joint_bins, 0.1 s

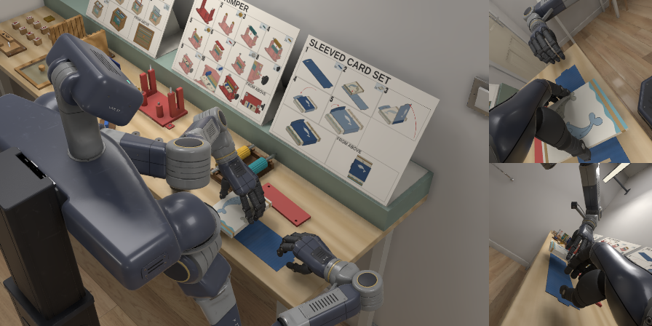R joints 68 27 -51 78 101 -108 -88, 384 -195 873, 0 67 -74, 1 74 67, 20, tips 15 29 124, 21 64 125, 4 64 125, -12 65 122, -27 67 109. L joints -60 94 113 97 -62 -91 -131, 410 5 883, -1 1 -100, 0 100 1, 96, tips 15 11 123, 21 -103 125, 4 -103 126, -13 -103 122, -28 -99 105. Torso joints 561. Base. Camera -353 -822 2067, 51 53 -67, 72 -69 -1

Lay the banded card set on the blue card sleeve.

128 128 128 128 128 128 128 53 128 128 128 128 128 128 128 128 128 128 128 128 128 128 128 128 123 131 126 133 131 126 223 128 129 128 129 127 128 128 128 128 128 128 128 128 128 128 128 128 128 128
